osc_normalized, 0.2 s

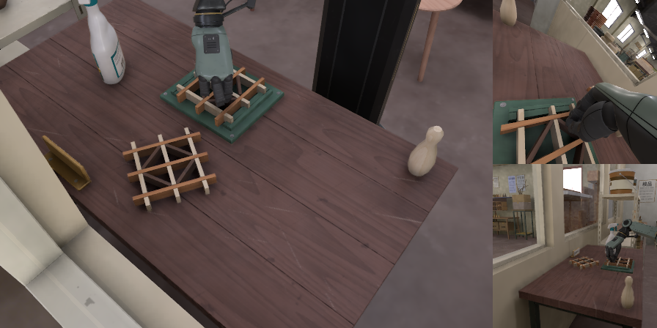R 428 -153 51, 1 -4 -100, 80 60 -2, 0, tips 19 52 148, 30 60 150, 11 63 150, -14 50 70. Base. Camera 1016 297 777, -50 -33 -80, -53 85 -2

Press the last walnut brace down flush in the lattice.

[-0.010, -0.003, -0.031, 0.000, 0.000, 0.000, 1.00, 0.000, 0.000, 0.000, 0.000, 0.000, 0.000, 0.000, 0.000, 0.000, 0.000, 0.003, -0.006, 0.000, 0.000, 0.000]
